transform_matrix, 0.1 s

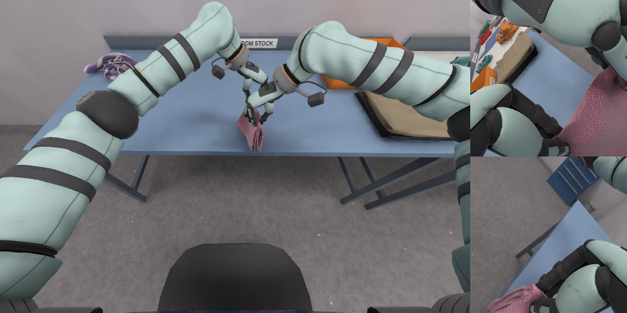R 489 -62 954, 1 0 -100, 0 100 0, 4, tips 11 26 104, 18 42 106, 5 44 105. L 583 -60 956, 1 0 -100, 0 100 0, 4, tips 14 -27 105, 18 -44 106, 5 -43 105. Base. Head 0 46. Camera 174 -2 1276, 53 0 -85, 0 -100 0
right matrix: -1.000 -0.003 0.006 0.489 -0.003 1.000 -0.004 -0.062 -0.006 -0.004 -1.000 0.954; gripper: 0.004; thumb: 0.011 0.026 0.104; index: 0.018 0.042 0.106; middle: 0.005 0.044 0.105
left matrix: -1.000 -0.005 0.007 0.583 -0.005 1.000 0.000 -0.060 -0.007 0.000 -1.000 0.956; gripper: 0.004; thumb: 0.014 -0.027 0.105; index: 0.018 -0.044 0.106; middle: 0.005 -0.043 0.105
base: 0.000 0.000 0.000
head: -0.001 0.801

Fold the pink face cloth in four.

right matrix: -1.000 -0.003 0.001 0.495 -0.003 1.000 -0.005 -0.061 -0.001 -0.005 -1.000 0.952; gripper: 0.000; thumb: 0.018 0.066 0.082; index: 0.015 0.016 0.090; middle: 0.004 0.030 0.097
left matrix: -1.000 -0.004 0.001 0.589 -0.004 1.000 0.000 -0.059 -0.001 0.000 -1.000 0.953; gripper: 0.000; thumb: 0.018 -0.069 0.081; index: 0.015 -0.016 0.090; middle: 0.004 -0.031 0.098
base: -0.005 -0.001 -0.001
